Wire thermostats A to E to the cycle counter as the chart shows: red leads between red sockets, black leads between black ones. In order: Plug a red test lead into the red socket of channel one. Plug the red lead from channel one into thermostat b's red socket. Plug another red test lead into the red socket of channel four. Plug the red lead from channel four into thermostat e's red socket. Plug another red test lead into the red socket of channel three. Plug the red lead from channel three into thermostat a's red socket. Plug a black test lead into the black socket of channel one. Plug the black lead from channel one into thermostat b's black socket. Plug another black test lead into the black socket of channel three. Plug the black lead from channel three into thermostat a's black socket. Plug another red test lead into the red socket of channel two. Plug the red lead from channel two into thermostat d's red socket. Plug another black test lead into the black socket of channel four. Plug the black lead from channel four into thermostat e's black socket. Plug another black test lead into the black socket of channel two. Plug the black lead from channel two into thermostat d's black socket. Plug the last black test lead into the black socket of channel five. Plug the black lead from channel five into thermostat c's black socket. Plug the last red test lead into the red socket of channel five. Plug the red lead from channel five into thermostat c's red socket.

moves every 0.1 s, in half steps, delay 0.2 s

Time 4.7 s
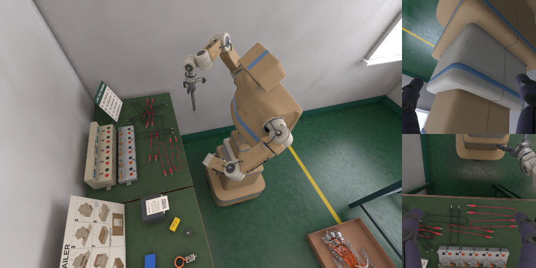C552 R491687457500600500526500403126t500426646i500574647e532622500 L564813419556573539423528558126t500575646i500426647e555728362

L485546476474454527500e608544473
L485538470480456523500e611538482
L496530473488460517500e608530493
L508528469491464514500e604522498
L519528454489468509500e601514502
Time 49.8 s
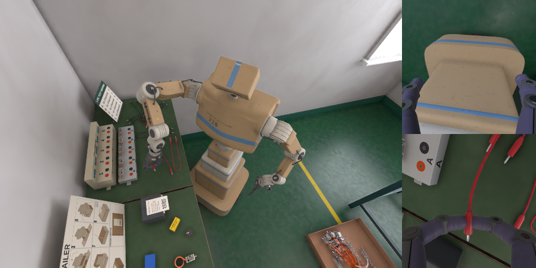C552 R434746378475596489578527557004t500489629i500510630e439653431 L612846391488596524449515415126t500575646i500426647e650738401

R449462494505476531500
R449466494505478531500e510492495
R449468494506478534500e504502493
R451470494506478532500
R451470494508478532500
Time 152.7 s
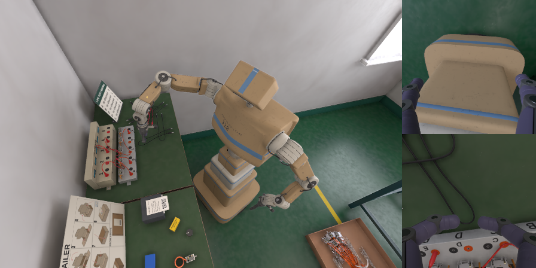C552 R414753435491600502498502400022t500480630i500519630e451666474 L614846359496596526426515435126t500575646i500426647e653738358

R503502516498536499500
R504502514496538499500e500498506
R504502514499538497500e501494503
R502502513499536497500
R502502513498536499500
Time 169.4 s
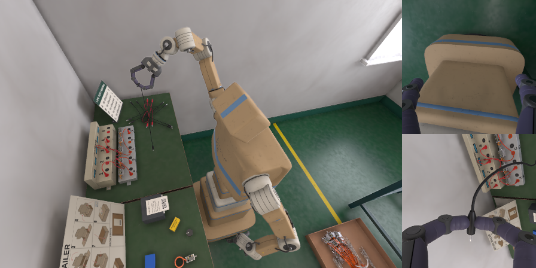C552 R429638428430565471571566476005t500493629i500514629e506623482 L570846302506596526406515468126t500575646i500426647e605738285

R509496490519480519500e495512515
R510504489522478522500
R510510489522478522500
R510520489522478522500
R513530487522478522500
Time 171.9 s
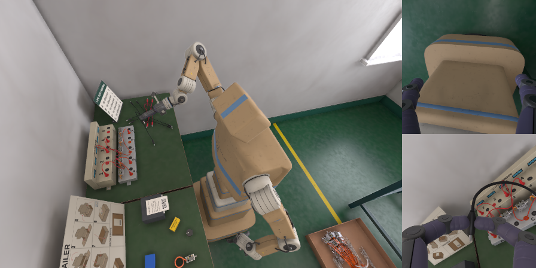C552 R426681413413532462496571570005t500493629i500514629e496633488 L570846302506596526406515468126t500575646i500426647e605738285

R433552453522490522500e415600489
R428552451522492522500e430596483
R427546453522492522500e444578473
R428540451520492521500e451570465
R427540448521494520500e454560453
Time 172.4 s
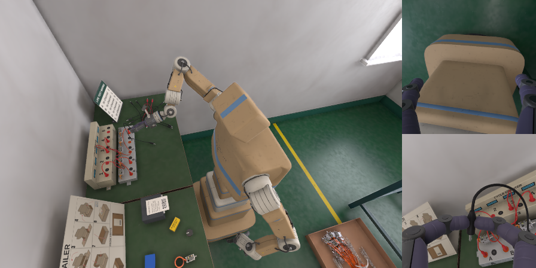C552 R410695402411524461480555581004t500493629i500514629e475653484 L570846302506596526406515468126t500575646i500426647e605738285

R425540448519494519500e457546437
R425542446519492519500e462548431
R429544447519492519500e467548428
R430548451519494519500
R432556452520496521500
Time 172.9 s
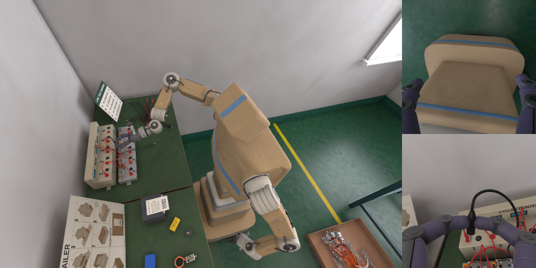C552 R388707389409517461468533589004t500493629i500514629e463668469 L570846302506596526406515468126t500575646i500426647e605738285

R440564457518496521500
R449576462519496519500
R465578472518496516500
R480576483515496513500
R492560491508498509500
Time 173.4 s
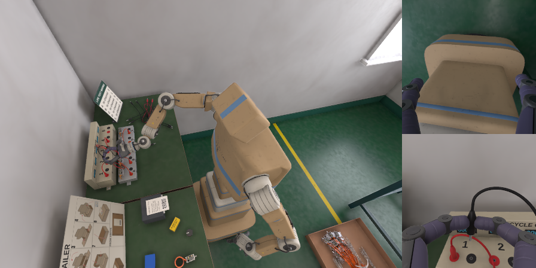C552 R371725377409509460461510592004t500493629i500514629e458684446 L570846302506596526406515468126t500575646i500426647e605738285

R499544496e514558475
R503524499501500503500t500514490i500478486e510540489
hold
R502500501
hold
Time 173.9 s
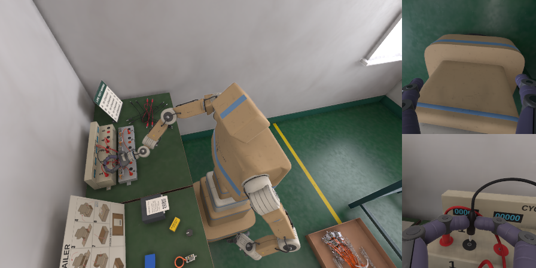C552 R368740374409505460459500591004t500493629i500514629e461700437 L570846302506596526406515468126t500575646i500426647e606738285

hold
hold
R502500501499500502500
R502504501501500504500
R502506501
R500504500
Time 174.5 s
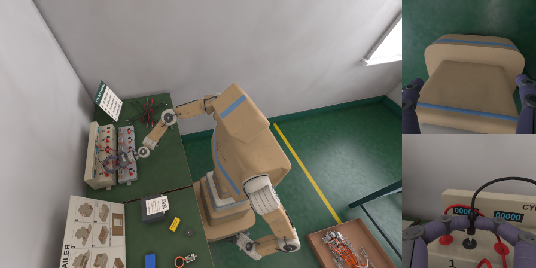C552 R368741374409505459459500591004t500493629i500514629e462701436 L570846302506596526406515468126t500575646i500426647e606738285

R499504502
R499504502
R501504503
R504502501
hold
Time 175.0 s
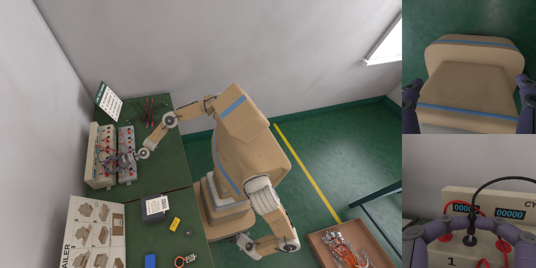C552 R367743374409504459459499591004t500493629i500514629e463704434 L570846302506596526406515468126t500575646i500426647e606738285

R503500503
hold
hold
R503506503
R503514503
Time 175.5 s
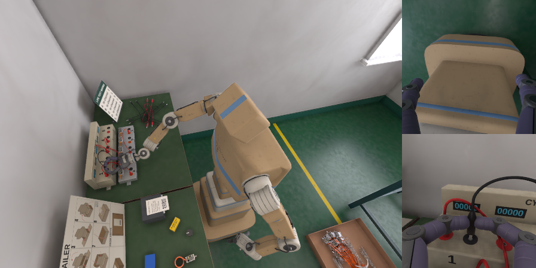C552 R367744374409504459459499591004t500493629i500514629e463704434 L570846302506596526406515468126t500575646i500426647e606738285

R504518501
R501516503
R501516503
R501516503
R501516503e516530489
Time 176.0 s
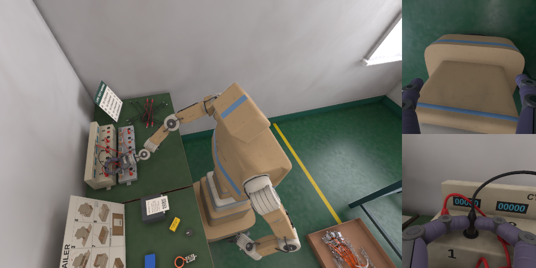C552 R367747374409504459459499591004t500493629i500514629e465708432 L570846302506596526406515468126t500575646i500426647e605738285

R503520503
hold
hold
hold
R501504503
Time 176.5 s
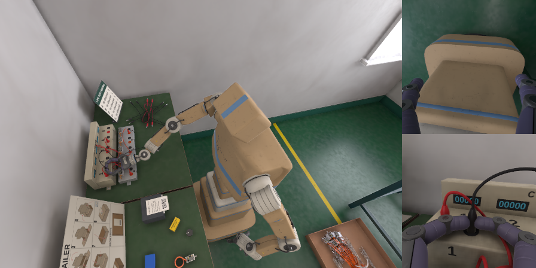C552 R367747374409503459459499591004t500493629i500514629e466711431 L570846302506596526406515468126t500575646i500426647e605738285

R501494503
R501492503
hold
hold
Rt500513491i500478486
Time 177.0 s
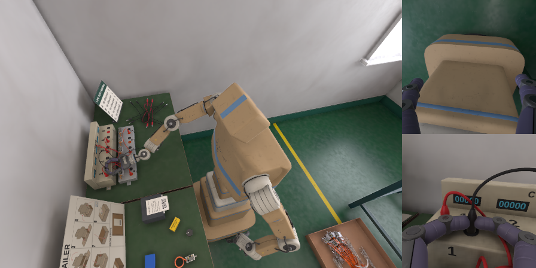C552 R367747374409504459459499591004t500493629i500514629e465709433 L570846302506596526406515468126t500575646i500426647e605738285

Rt500508494i500484491
Rt500497499i500495497
Rt500489501i500504501
Rt500488502i500506502
Rt500489502i500507502
Rt500492502
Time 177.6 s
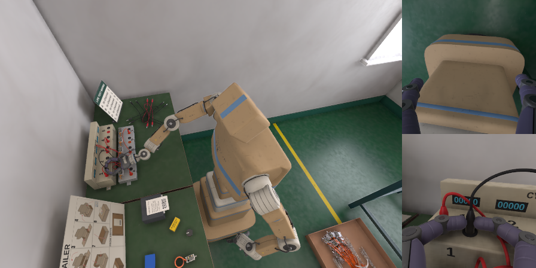C552 R367747374409504459459499591011t500487629i500514629e465709433 L570846302506596526406515468126t500575646i500426647e605738285

Rt500493502i500504501
hold
hold
R504498499t500496503
R520492509502500494500i500501500
R538484519504500487500i500500501
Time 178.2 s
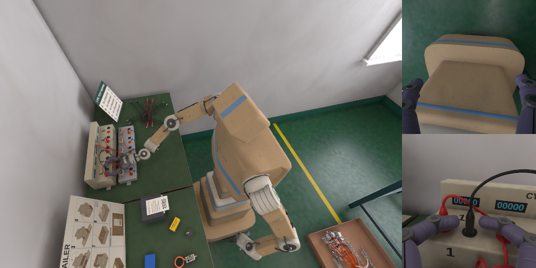C552 R367746374409504459459499591024t500480629i500520631e465709433 L570846302506596526406515468126t500575646i500426647e605738285

R548476528506502477500t500501500i500499500
R546474532511502468500t500504499i500498500
R541474528512500464500i500498499
R537476527513498462500t500503499
R532480525512500464500
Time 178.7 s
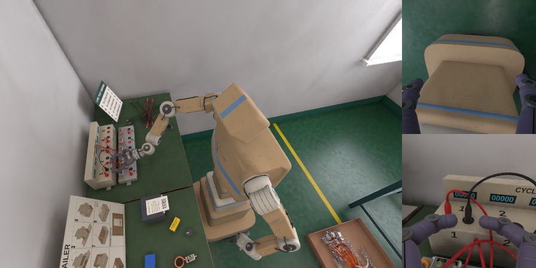C552 R376743379410520461460501592026t500478631i500520631e459693448 L570846302506596526406515468126t500575646i500426647e605738285

R529482528511502461500
R527486528511502461500
R526488530511502461500
R527490532511504459500
R527490534511506459500
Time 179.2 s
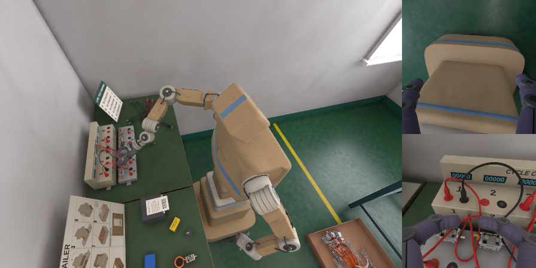C552 R384740386422552464461505592022t500481630i500519631e460679459 L570846302506596526406515468126t500575646i500426647e605738285

R527492534511506461500
R529494535511506461500
R530496535511508461500
R532500538511510461500
R533502540510510463500
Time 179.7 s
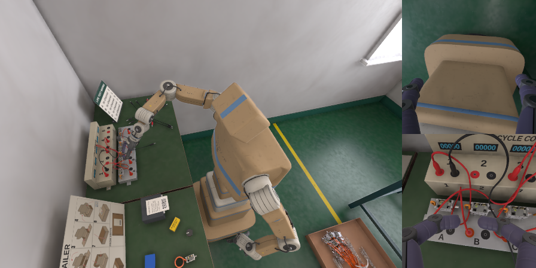C552 R392739395444578473467509594022t500481630i500519631e460670458 L570846302506596526406515468126t500575646i500426647e605738285

R532504542510510463500
R536508545510514463500
R539514549509516465500
R542518552511518468500e500492475
R543522554511520468500e501494479
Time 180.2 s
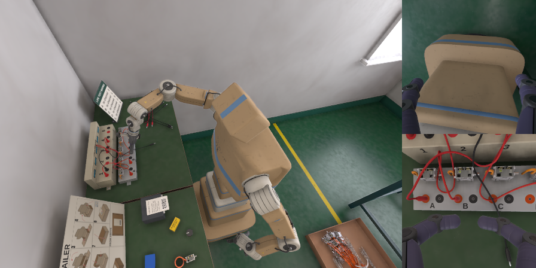C552 R401741406472595485480510597022t500481630i500519631e460666452 L570846302506596526406515468126t500575646i500426647e605738285

R546530559509524472500e499502496
R549540561509526473500e498512512
R548546558507526479500
R543548548507524485500
R529540533505516491500
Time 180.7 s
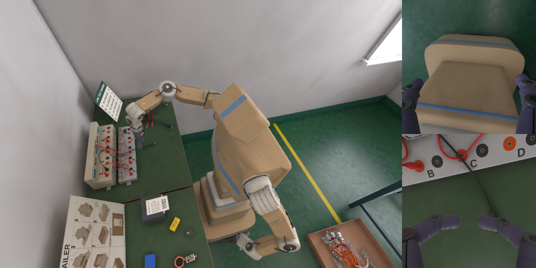C552 R413749421497600495502505600022t500481630i500519631e460666451 L570846302506596526406515468126t500575646i500426647e605738285

R515532518504510495500
R508518507
hold
hold
hold
